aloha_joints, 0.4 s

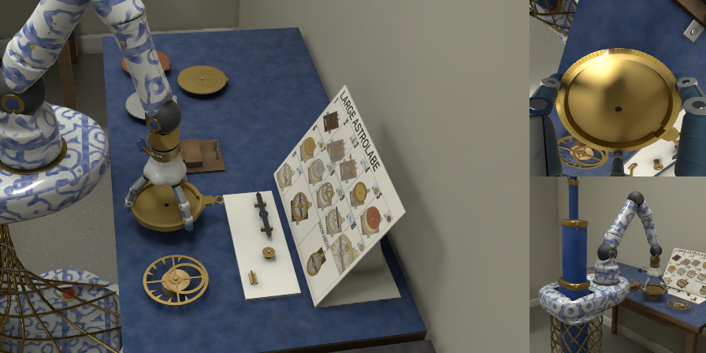R joints 11 25 -13 136 15 21 -37, 349 -124 61, 0 0 -100, 100 -1 0, 142, tips 0 -84 144, 74 43 144, -74 43 143. Torso joints 531. Base. Camera 265 -1357 1266, 18 72 -67, 98 -19 6
[0.189, 0.429, -0.235, 2.376, 0.267, 0.359, -0.648, 1.00, 0.000, -0.084, 0.144, 0.074, 0.043, 0.144, -0.074, 0.043, 0.143, 0.531, 0.000, 0.000, 0.000]

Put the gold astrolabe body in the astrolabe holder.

[0.145, 0.405, -0.249, 2.384, 0.256, 0.374, -0.609, 0.98, 0.000, -0.049, 0.150, 0.027, 0.015, 0.149, -0.027, 0.015, 0.149, 0.532, 0.000, 0.000, 0.000]
